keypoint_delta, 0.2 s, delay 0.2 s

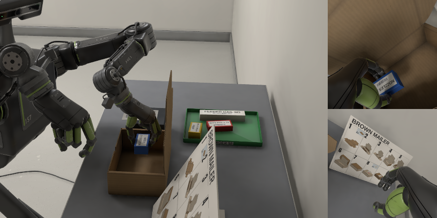R -190 578 932, 0 100 0, 95 0 -32, 34, tips 15 23 125, 24 71 125, 6 71 125, -10 40 66, -22 39 59. L -60 801 1331, -1 100 0, -100 -1 8, 36, tips 15 -21 124, 23 -72 125, 6 -72 125, -10 -43 56, -22 -42 51. Base. Camera 1723, 0 46 89, 100 -1 0

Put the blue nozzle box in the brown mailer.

R500500500496500501504500499t500500500i500500500m500500500r500500500l500500500 L499543500515501499488501500t500497499i500501500m500501500r500500500l501500500 B500500500
